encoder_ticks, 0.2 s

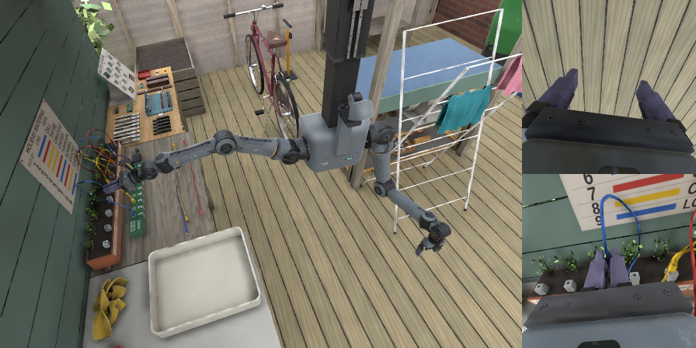R joints -1 121 -83 44 1 -1 -6, 100 -1113 1008, 11 -98 -19, -99 -11 0, 12. L joints 14 4 20 84 -8 -99 -12, 493 392 441, 0 0 -100, 0 100 0, 94. Torso joints 103. Base. Camera 1092 -520 1976, -67 8 -74, 20 98 -9
2036,3427,1109,2546,2064,2035,1983,12,2210,2091,2270,3005,1956,923,1913,94,103,0,0,2048

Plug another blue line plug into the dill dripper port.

1958,3334,1207,2448,2040,1990,1972,0,2208,2091,2271,3007,1956,923,1913,94,103,0,0,2048
